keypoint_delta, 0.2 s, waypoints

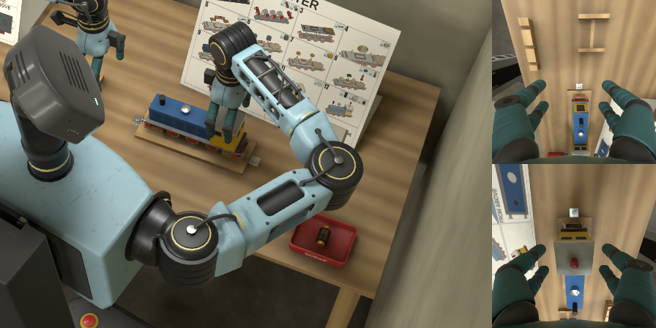R 41 1331 961, 1 100 1, -36 1 -93, 79, tips 19 -48 131, 19 48 131, -19 48 131, -19 -48 131. L -220 1289 1041, 0 100 0, 38 0 93, 80, tips 19 48 131, 19 -48 131, -19 -48 131, -19 48 131. Base. Camera 1459, 5 84 54, 100 -6 0

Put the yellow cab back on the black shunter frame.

R502467497498499495502499503t500500500i500500501m500500500r500500500 L500500500501500505498500496t500500500i500500500r500500500 B500500500
